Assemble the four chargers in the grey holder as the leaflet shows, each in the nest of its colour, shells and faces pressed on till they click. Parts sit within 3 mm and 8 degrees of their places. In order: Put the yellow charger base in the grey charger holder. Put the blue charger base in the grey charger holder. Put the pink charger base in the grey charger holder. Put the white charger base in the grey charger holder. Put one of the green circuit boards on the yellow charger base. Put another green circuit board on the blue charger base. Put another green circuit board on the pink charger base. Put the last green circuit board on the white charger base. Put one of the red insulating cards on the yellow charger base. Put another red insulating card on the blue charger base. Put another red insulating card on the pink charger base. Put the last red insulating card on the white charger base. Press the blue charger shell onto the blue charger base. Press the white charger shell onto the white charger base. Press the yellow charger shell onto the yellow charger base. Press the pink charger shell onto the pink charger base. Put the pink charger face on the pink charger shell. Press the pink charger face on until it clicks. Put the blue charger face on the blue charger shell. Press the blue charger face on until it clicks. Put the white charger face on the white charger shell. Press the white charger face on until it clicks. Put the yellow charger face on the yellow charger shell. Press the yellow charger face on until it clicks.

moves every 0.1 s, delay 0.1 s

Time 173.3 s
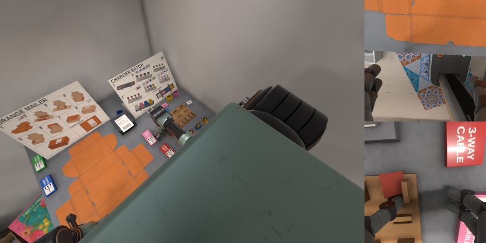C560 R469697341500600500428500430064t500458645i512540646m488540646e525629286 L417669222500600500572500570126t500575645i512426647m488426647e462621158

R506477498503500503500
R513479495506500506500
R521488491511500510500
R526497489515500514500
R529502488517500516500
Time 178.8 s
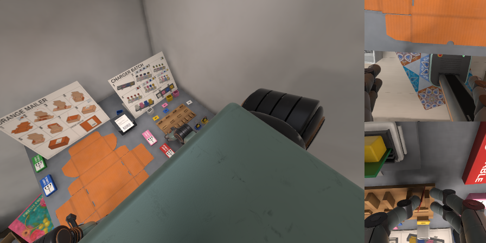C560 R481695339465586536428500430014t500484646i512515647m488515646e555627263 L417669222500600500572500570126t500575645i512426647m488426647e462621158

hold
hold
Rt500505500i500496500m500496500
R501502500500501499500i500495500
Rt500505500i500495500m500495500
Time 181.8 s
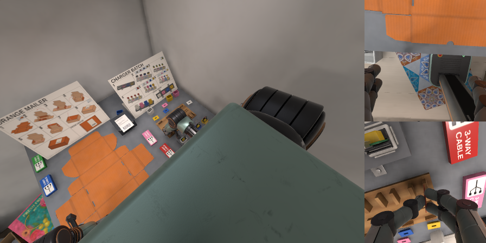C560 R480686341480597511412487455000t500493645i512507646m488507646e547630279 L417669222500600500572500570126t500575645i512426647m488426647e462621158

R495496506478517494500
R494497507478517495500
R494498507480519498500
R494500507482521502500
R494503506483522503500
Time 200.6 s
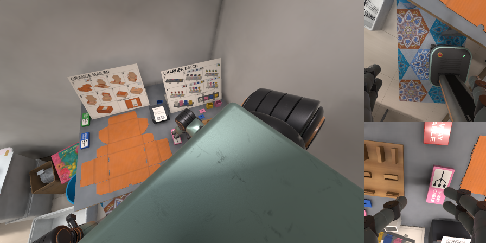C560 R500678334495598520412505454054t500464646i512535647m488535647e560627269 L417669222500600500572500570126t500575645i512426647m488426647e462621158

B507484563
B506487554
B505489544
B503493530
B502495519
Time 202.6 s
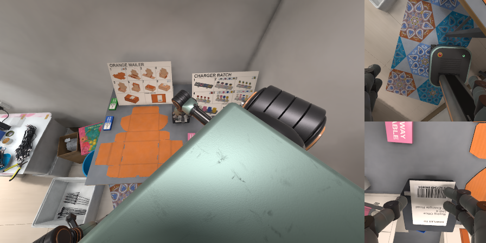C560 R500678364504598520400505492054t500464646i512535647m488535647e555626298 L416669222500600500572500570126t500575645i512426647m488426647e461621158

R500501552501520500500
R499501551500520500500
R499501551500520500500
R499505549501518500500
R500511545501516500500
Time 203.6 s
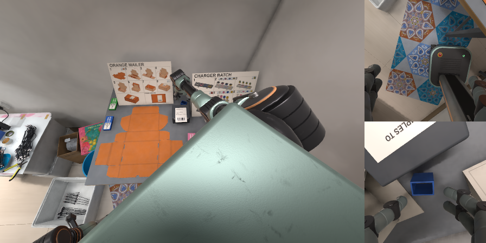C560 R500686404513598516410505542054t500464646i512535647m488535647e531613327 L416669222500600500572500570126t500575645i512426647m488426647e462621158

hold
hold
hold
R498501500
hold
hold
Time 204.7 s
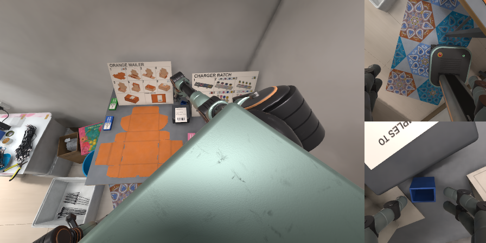C560 R500691403514598515410506543054t500464646i512535647m488535647e530613328 L416669222500600500572500570126t500575645i512426647m488426647e461621158

R499513500
R499505500
hold
hold
Rt500505500i500495500m500495500
Rt500508500i500492500m500493500
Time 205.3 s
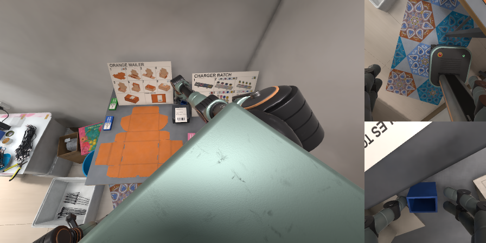C560 R500695403514598515410506543054t500464646i512535647m488535647e527612329 L416669222500600500572500570126t500575645i512426647m488426647e461621158

Rt500509498i500493499m500493499
Rt500521494i500484496m500484496
Rt500531487i500475492m500475492
Rt500531486i500474491m500474491
Rt500530487
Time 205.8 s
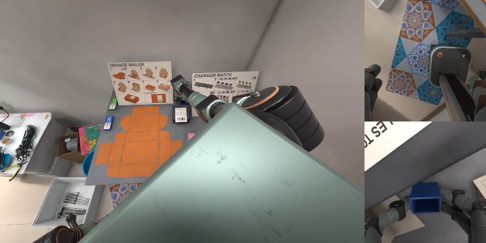C560 R500695403514598515410506543036t500474644i512527646m488527646e527612329 L416669222500600500572500570126t500575645i512426647m488426647e461621158

Rt500528488i500476492m500475492
R499498500t500527489m500476492
R497488500i500477493
R496476500t500526490m500477493
R492464500
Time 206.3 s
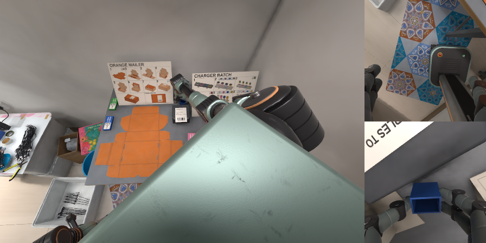C560 R500692403514598515410506543036t500474644i512527646m488527646e528612328 L416669222500600500572500570126t500575645i512426647m488426647e461621158

R491456498499499500500i500478493
R492455490499497500500
R496463477500493500500
R499479461500485500500
R502492450500478500500
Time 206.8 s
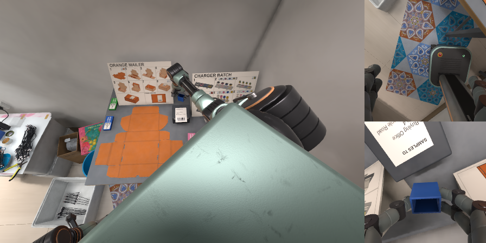C560 R497671397512598516407506537036t500474644i512527646m488527646e535615325 L416669222500600500572500570126t500575645i512426647m488426647e462621158

R504500446499476499500t500525490m500478493
R505502445499475500500
R506503446499474500500
R508504446499474500500
R508504447499475500500
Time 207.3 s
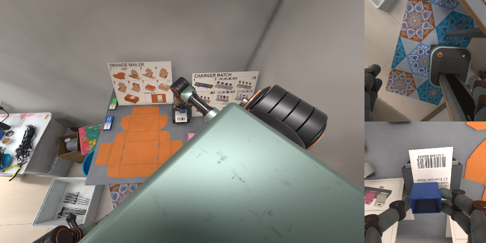C560 R500670370505598520400506493036t500474644i512527646m488527646e553624307 L416669222500600500572500570126t500575645i512426647m488426647e461621158

R509505447500475500500
R511505446500475500500
R511504447499475500500
R510504448499475499500
R509504451500476500500
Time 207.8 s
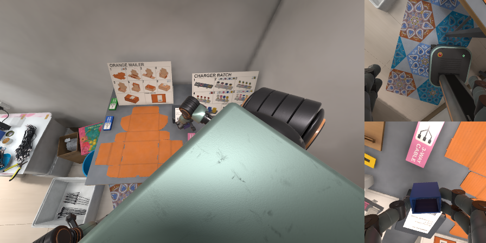C560 R505672343495598519413506451036t500474644i512527646m488527646e569624287 L416669222500600500572500570126t500575645i512426647m488426647e461621158

R508503460500480500500
R506503470500485500500
R502502483
R500502494499497500500
hold
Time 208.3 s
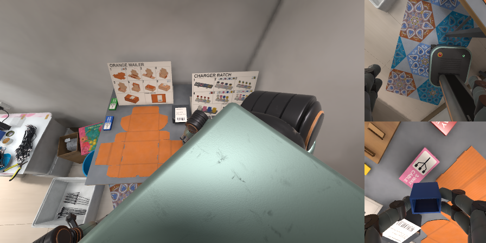C560 R509673328490598518429506430036t500474644i512527646m488527646e577620270 L416669222500600500572500570126t500575645i512426647m488426647e461621158

hold
hold
hold
B499500497
B498499489
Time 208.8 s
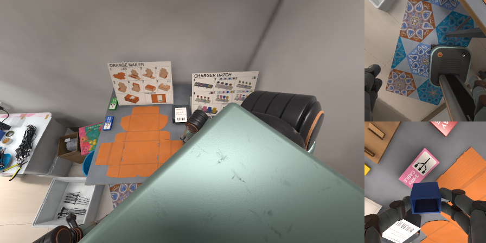C560 R509673328490598517429505429036t500474644i512527646m488527646e578620271 L416669222500600500572500570126t500575645i512426647m488426647e462621158

B496499477
R499501500 B494499465
B492499453
B490498442
B488497433
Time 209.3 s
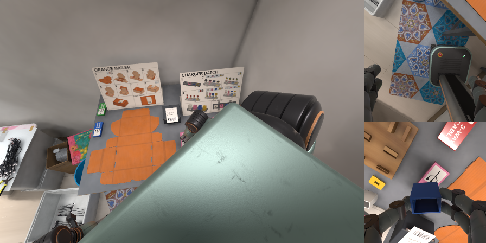C560 R509673328491598517429506429036t500474644i512527646m488527646e577620273 L417669222500600500572500570126t500575645i512426647m488426647e463621157

B487497428
B487497422
B486497418
B486497419
B486497421
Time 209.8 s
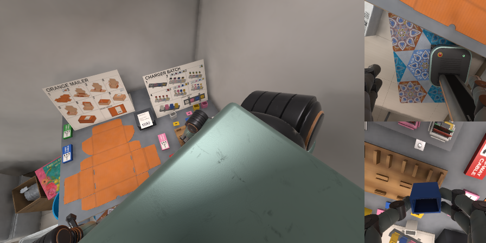C560 R509673328490598517429505429036t500474644i512527646m488527646e576620273 L417669222500600500572500570126t500575645i512426647m488426647e463621157

B487498422
B488498428
B489498437
B490498444
B492498456
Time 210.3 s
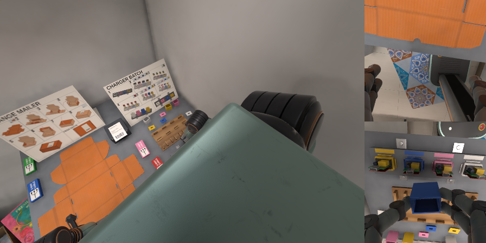C560 R509673326490598517429505429036t500474644i512527646m488527646e577619270 L417669221500600500572500570126t500575645i512426647m488426647e463620155

B494499466
B497499479
hold
hold
hold
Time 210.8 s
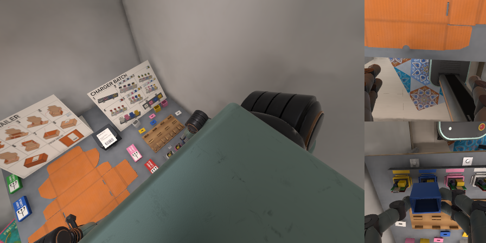C560 R509673326490598517429505429036t500474644i512527646m488527646e578619268 L417669221500600500572500570126t500575645i512426647m488426647e462620155

hold
hold
hold
hold
R499501500
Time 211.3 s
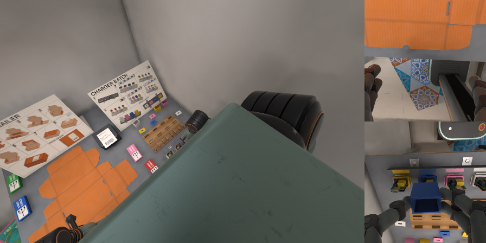C560 R509673326490598517429505429036t500474644i512527646m488527646e578619268 L417669221500600500572500570126t500575645i512426647m488426647e462620155

R494503504499499502500
R490505508498499504500
R492504507
hold
hold
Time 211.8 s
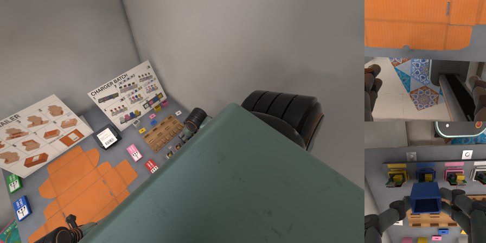C560 R506674329487598515430502429036t500474644i512527646m488527646e578620273 L417669221500600500572500570126t500575645i512426647m488426647e462620155

hold
hold
hold
R500500498
R500500497
Rt500524491m500477493
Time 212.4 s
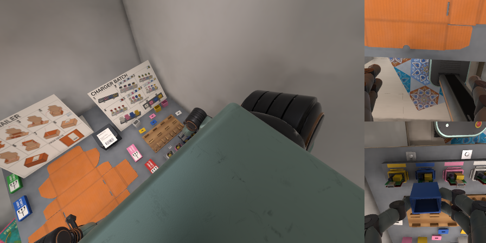C560 R506674329487598515430502429036t500474644i512527646m488527646e578620273 L417669221500600500572500570126t500575645i512426647m488426647e462620155

hold
hold
R501507499
R501513499
R501516499499501500500
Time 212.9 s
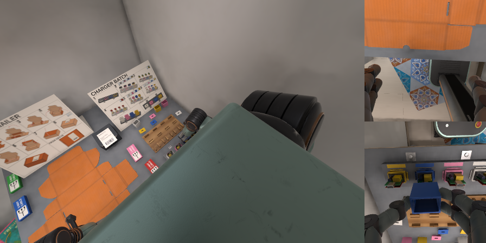C560 R506675329487598515430502429036t500474644i512527646m488527646e578620272 L417669221500600500572500570126t500575645i512426647m488426647e462620155

R500517499
R500517499500500500500
R500517498
R500515498
R500512498
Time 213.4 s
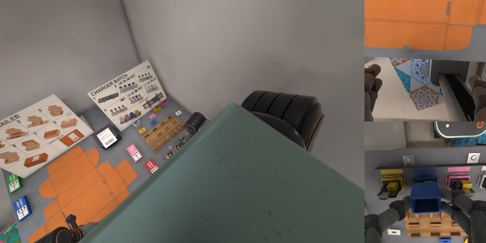C560 R506683329487598514430501429036t500474644i512527646m488527646e576621270 L417669221500600500572500570126t500575645i512426647m488426647e462620155

R500509499
R500508499
R500507499
R500508498
R500510499
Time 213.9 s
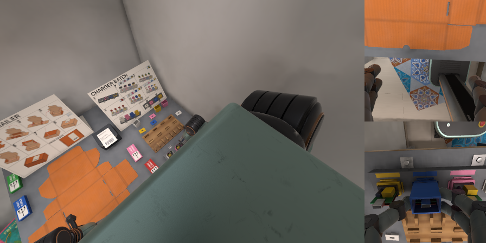C560 R506687329487598515430501429036t500474644i512527646m488527646e574622269 L417669221500600500572500570126t500575645i512426647m488426647e462620156

R500511499
hold
R501508498t500526490i500479494m500479494
hold
hold
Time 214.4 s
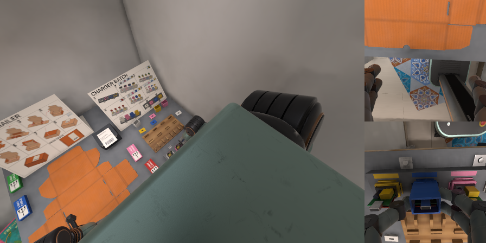C560 R506689329487598515430501429036t500474644i512527646m488527646e574622269 L417669221500600500572500570126t500575645i512426647m488426647e462620156

R501505499t500514496i500489497m500489497
R501502499t500499500i500499500m500499500
R501502499t500498500i500501500m500501500
Rt500497500i500502500m500502500
R501501498t500497500i500503500m500503500
R500498498t500495500i500505500m500505500
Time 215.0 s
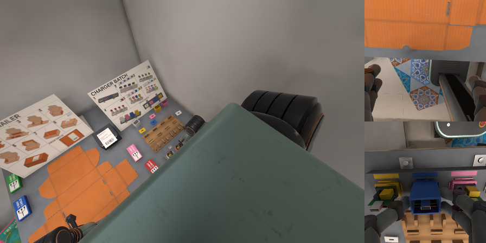C560 R506689329487598514430501429040t500471644i512529646m488529646e574622269 L417669221500600500572500570126t500575645i512426647m488426647e462620156

R500487498t500495501i500505500m500505500
R500476499499500499500t500496501
R499474499492500493500
R498480501486500487500
R497488501488500489500t500499500
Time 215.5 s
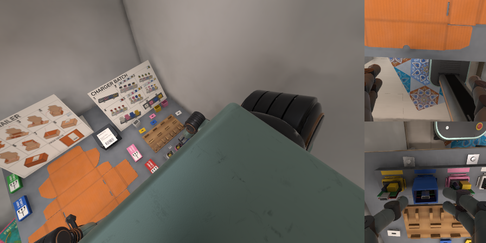C560 R507681329490599511430501429051t500466645i512534646m488534646e574622272 L417669221500600500572500570126t500575645i512426647m488426647e461620156

hold
hold
hold
R501500498
hold
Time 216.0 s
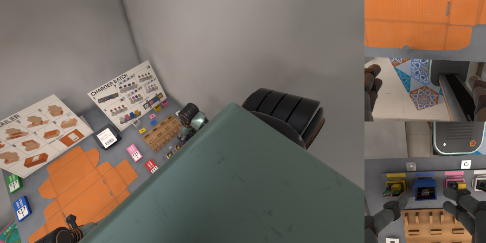C560 R506678329500600500430500429052t500465645i512534646m488534646e567625277 L417669221500600500572500570126t500575645i512426647m488426647e462620155

B501500504
B502500517
B504500534
B505501551
B506501562
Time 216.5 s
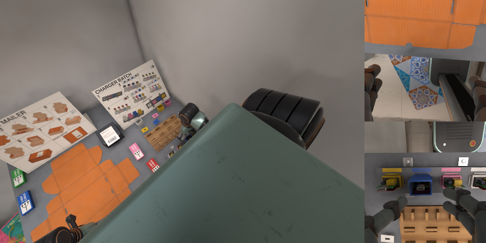C560 R506678329500600500430500429052t500465645i512534646m488534646e567625278 L417669221500600500572500570126t500575645i512426647m488426647e461620155

B507501569
B507500568
B507500561
B505500548
B503501532
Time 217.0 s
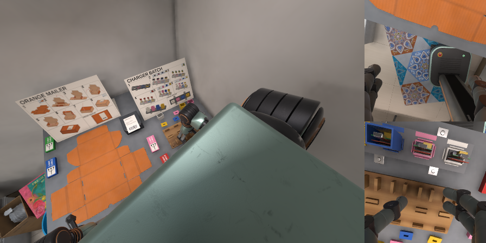C560 R507678329500600500430500429052t500465645i512534646m488534646e568625278 L417669221500600500572500570126t500575645i512426647m488426647e462620156

hold
hold
hold
hold
hold
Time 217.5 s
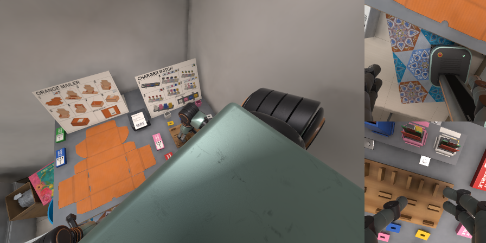C560 R506678330500600500430500429052t500465645i512534646m488534646e567625280 L417669222500600500572500570126t500575645i512426647m488426647e462621158

R499501501500502500500
R494501508500510500500
R487500518500519500500
R480500528500528500500
R477501533500533500500
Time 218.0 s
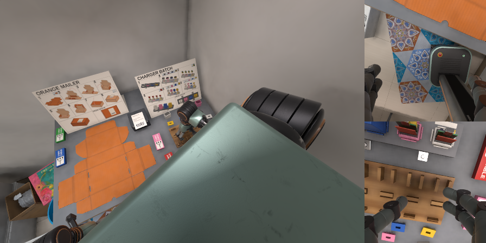C560 R504678334500600500421500439052t500465645i512534646m488534646e564626283 L417669222500600500572500570126t500575645i512426647m488426647e462621158

R476501535500536500500
R476500535500537500500
R476500535501537500500
R475500535501537500500
R476501534500537500500
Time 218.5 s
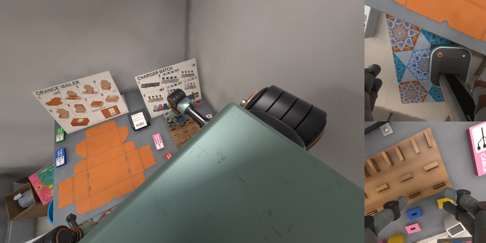C560 R492678352500600500400500498052t500465645i512534646m488534646e548628297 L417669222500600500572500570126t500575645i512426647m488426647e462621158

R476500535500537500500
R476500535501537500500
R476501535501536501500
R477506533501534501500
R480511530501530500500
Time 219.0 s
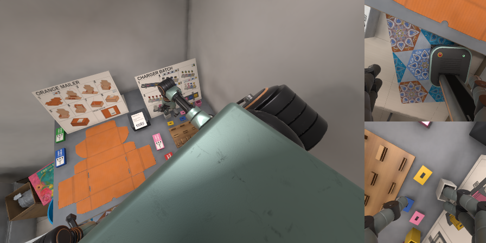C560 R479679370500600499420501560052t500465645i512534646m488534646e531623311 L417669222500600500572500570126t500575645i512426647m488426647e462621158

R486518519501518500500
R494521509
R499516501
hold
hold
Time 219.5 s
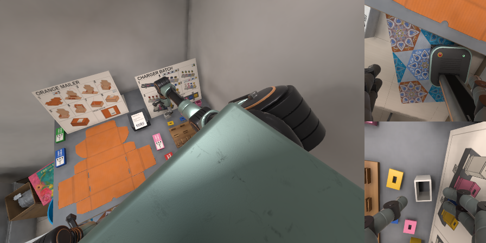C560 R473686379500600500440500580052t500465645i512534646m488534646e521618318 L417669222500600500572500570126t500575645i512426647m488426647e462621157

R500500499500500500500
hold
hold
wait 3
R501500500
hold
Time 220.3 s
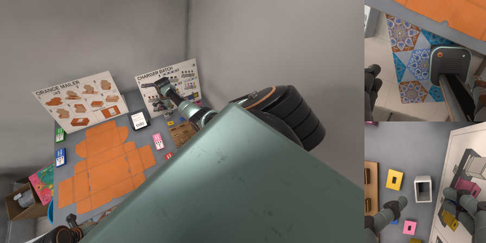C560 R473687379500600500439500580052t500465645i512534646m488534646e521618318 L417669222500600500572500570126t500575645i512426647m488426647e462621157

hold
hold
R499510496500501500500t500503500i500498500m500498500
R499519494t500513498i500491499m500491499
R499524495t500503500i500498500m500498500
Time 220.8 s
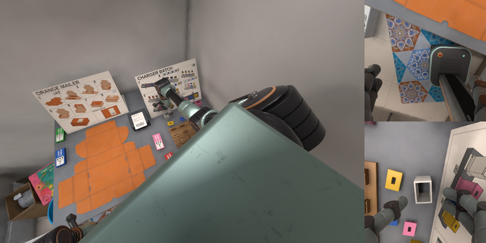C560 R472689379500600500440500580050t500466645i512533646m488533646e521618318 L417669222500600500572500570126t500575645i512426647m488426647e462621158

R500520498t500514497i500489499m500489499
R500513499t500496501i500501501m500501501
hold
hold
hold
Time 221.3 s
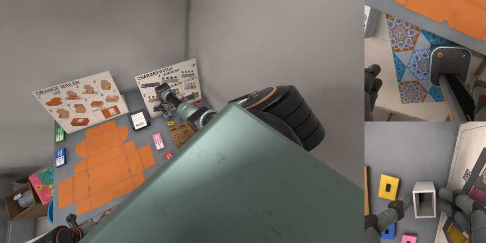C560 R472696378500600500440500580041t500470645i512529646m488529647e519617318 L417669222500600500572500570126t500575645i512426647m488426647e462621157

Rt500504500i500496500m500496500
Rt500512500i500488500m500488500
Rt500508499i500494499m500494499
Rt500502500i500498500m500498500
Rt500502500i500498500m500498500
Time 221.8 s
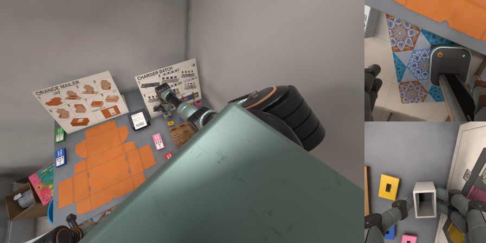C560 R472696378500600500440500580028t500477645i512522646m488523646e519617317 L417669222500600500572500570126t500575645i512426647m488426647e462621157

Rt500515495i500488497m500488497
Rt500527489i500479493m500479493
Rt500531485i500476490m500475490
Rt500528486m500477490
Rt500526487i500477491m500477491
R500498499t500524489i500479492m500478492
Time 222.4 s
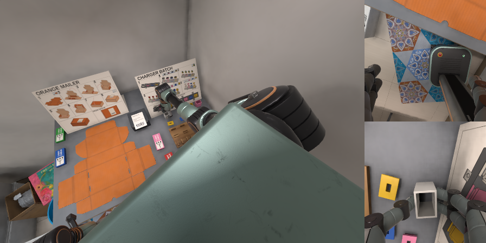C560 R472696378500600500440500580023t500480645i512521646m488521646e519617317 L417669222500600500572500570126t500575645i512426647m488426647e462621157

R500487499m500479492
R500474499t500523490i500480493
R501459498m500480493
R503451495t500522490
R509454483500501500500
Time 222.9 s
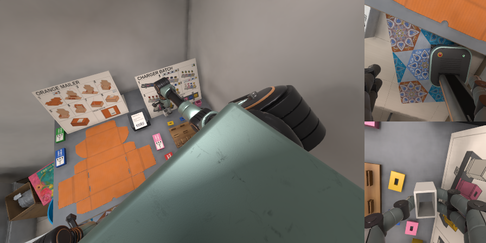C560 R473683378500600500440500580024t500480645i512521646m488521646e522618316 L417669222500600500572500570126t500575645i512426647m488426647e462621157

R516465469500502500500
R523481457500503500500
R527493451500504500500
R528501449499505499500
R528502448499505499500
